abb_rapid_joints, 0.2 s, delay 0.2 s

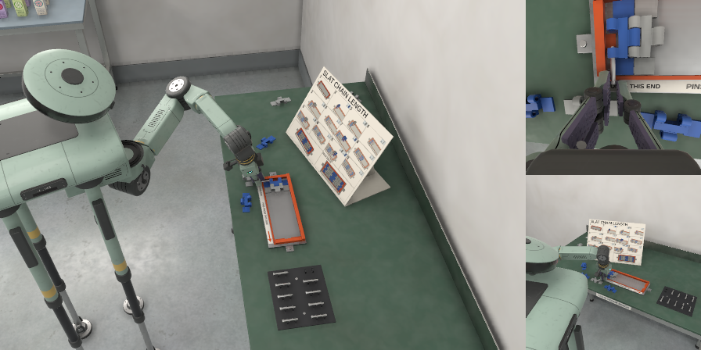R joints -41 105 73 124 85 97 116, 636 -139 909, 30 6 -95, -33 -93 -16, 8. Torso joints 573. Base. Camera 70 -1339 2349, 30 61 -73, 90 -44 -1
MoveAbsJ [-41.3,105.4,72.5,124.4,85.4,96.9,116.3], vmax, fine, tool0;
g_MoveTo 7.6;
Set_torso [572.6];
Set_base [0.0,0.0,0.0];

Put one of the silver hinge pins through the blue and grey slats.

MoveAbsJ [-41.4,105.4,72.5,124.5,85.7,96.7,116.2], vmax, fine, tool0;
g_MoveTo 22.8;
Set_base [0.0,0.2,0.0];
